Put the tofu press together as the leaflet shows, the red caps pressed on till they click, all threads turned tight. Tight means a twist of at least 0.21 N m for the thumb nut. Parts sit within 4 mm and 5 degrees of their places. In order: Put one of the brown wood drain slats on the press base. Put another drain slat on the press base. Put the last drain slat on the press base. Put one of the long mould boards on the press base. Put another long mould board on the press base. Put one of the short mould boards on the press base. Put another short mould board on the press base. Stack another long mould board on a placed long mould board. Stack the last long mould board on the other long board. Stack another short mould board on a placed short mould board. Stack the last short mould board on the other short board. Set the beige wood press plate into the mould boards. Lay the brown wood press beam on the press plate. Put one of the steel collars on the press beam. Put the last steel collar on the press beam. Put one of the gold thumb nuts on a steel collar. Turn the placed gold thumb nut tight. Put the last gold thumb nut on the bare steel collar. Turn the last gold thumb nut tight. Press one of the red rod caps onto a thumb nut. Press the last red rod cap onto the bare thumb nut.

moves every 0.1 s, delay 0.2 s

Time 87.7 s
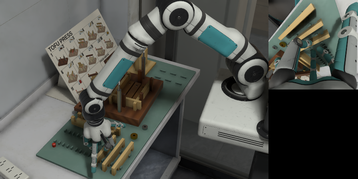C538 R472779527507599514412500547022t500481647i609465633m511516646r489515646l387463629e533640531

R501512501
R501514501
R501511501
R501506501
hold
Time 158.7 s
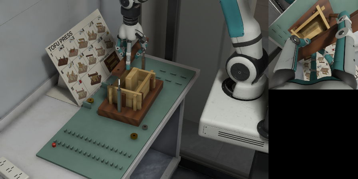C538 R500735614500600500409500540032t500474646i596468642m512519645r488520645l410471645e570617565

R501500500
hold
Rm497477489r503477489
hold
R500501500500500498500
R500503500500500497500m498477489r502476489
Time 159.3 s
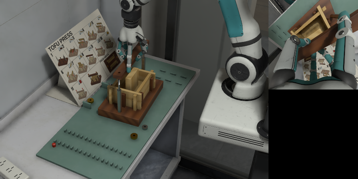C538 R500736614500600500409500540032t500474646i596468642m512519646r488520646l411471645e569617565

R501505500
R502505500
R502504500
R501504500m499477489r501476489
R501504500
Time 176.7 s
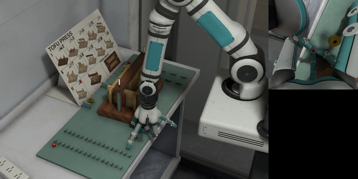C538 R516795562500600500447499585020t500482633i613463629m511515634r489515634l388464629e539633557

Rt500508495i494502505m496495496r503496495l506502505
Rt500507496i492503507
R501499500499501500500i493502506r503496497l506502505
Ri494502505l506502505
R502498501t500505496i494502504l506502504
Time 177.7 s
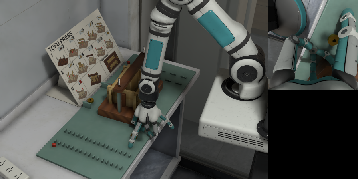C538 R516792561500600499448500585019t500483632i601467639m510514632r490514632l401468640e543630556

R500462501i498501501l505502503
R498451503i498501501l505502502
R494446506
R491446509i497501502
R485448513
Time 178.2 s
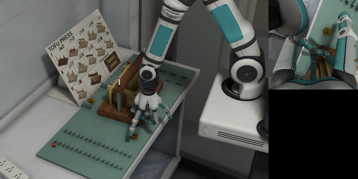C538 R515772562499600500448500585019t500483632i595469642m511514632r490514632l410471645e563617552

R479451518
R473456522
R468462526i500500499
R466468528
R467474528
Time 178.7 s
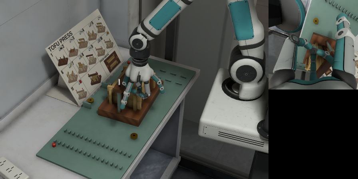C538 R504746571499600500448500585019t500483632i593470644m511514632r490514632l411471645e575613551

R470486525i497501501
R476498520
R487508511501499500500
R497512504
R502508501
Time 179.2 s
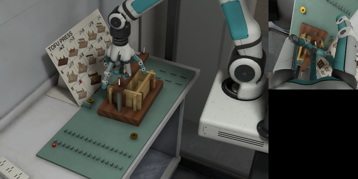C538 R488738584500600499447501585019t500483632i590471644m511514632r490514632l411471645e565617556

hold
R501499500
hold
hold
hold
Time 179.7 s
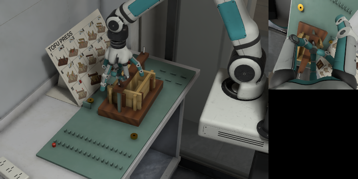C538 R488741584500600500447500585019t500483632i590471645m511514632r490514632l411471645e564617557

hold
R501500501499500501500
R501502501
R502504501
R502504500
R502505500
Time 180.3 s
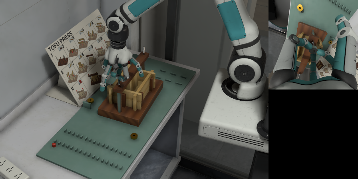C538 R488742584499600499447500585019t500483632i590471645m511514632r490514632l411471645e564617557

R501507500
R501509501
R501510501
R501510500
R501508500
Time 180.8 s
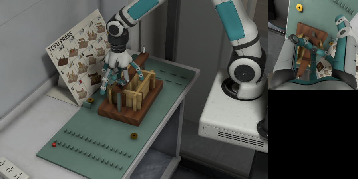C538 R488747584500600499447500585019t500483632i590471645m511514632r490514632l411471645e561619558

R502506501
R502505501
R501505500
R501505500m498496498r502496498
R501505500
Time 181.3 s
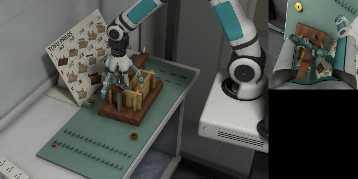C538 R488751584499600499447500585019t500483632i590471645m511514632r490514632l411471645e559620559

hold
hold
hold
Rt500504497r501496498
R501499501500501500500t500501499m499499499r501499499
Rt500499500m500501500r500501500
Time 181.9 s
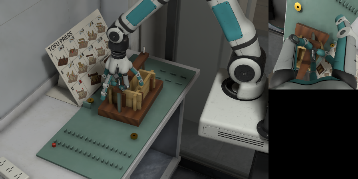C538 R488753584499600499447500585019t500483632i590471645m511514632r490514632l411471645e558620559

Rr500501500
Rt500499500m501501500r499501500
Rm501501500r499501500
Rt500497500i504499498m502503500r497503500l496499498
R502498500t500495499m503504500r496505500
R502488500t500496500r497504500
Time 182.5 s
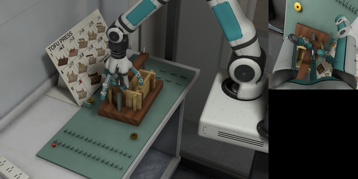C538 R488753584499600500448500585024t500480632i590471644m512516632r489516632l411471644e558620559

R501478500t500498500i510496494r499502500l491497495
R501476501i514495491l485495491
R501480501i515495490
R501489501i511496491l491497494
Ri507498494l493497495
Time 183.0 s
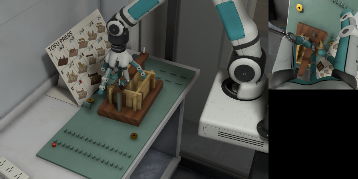C538 R488743584499600500448500585032t500476632i605466636m514519633r486519632l396467636e563618557

Rl494498495
R501499500i503499498l495498496
hold
Rl497499497
Rt500497503m501502503r498502503
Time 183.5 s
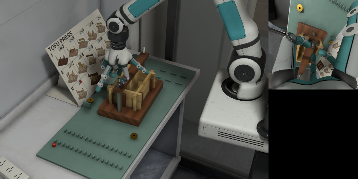C538 R488743584499600499448500585032t500476632i613463629m514519633r486519632l389464631e564617557

Rt500483512m510513512r490513512
Rt500463517m524533517r476533517
Rt500447512m531542512r469542512
Rt500454503m528538503r472538503
Rt500468497m517524497r483524498
Rm510514497r490514497
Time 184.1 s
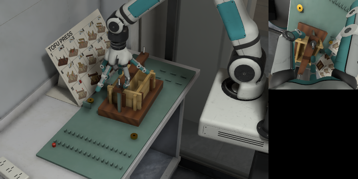C538 R488743584500600499448500585118t500432650i613463629m539554650r461553650l389464630e564617557

hold
Rm502503499r498503499
hold
R501493501t500509500m498497500r502497500l499500499
R501482501t500512500m496495500r504495500
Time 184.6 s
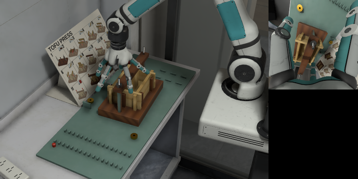C538 R488743584500600499448500585158t500410646i613463629m553573647r447573647l389464630e564617557

R500474507500507500500t500512500m494492500r506492500
R498473516500519500500t500509500m494492500r506492500l498499498
R495481523500528500500t500507500m494491500r506491500
R494492527500531500500m494491500r506491500
R494502528500532500500t500504500m494491500r506492500
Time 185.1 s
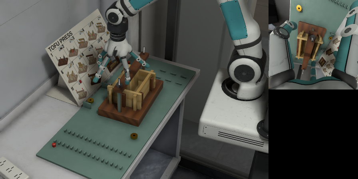C538 R487732589499600500465500594138t500425647i613463629m546563647r454563647l389464631e567616557

R494507527500533500500t500505500m493491500r506492500
R495508527500533500500t500506500m493491500r507491500
R495509527500533500500t500507500m493491500r507491500
R494509527500533500500t500507500m493491500r507491500
R494509527501533500500t500508500m493491500r506491500
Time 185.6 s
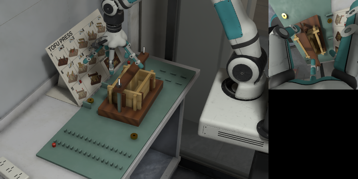C538 R483735604500600499527501596112t500433647i613463629m536550647r463550647l388464630e560621565

R495509527501533500500t500508500m493491500r506491500
R495509527500533501500t500508500m493490500r507491500
R494508527500533501500t500508500m493490500r507490500
R494508527501533500500t500509500m493490500r507490500
R494509527501532500500t500511500m493490500r507490500
